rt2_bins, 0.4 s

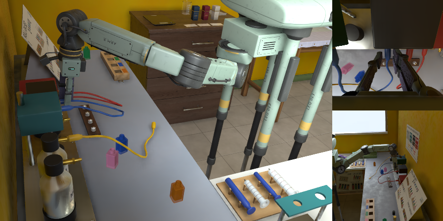R 834 -49 143, 14 0 -99, -8 -100 -1, 27. Base. Camera 985 868 674, -42 -74 -53, -89 44 9

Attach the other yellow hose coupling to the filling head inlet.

0 125 128 137 128 128 128 192 128 128 128
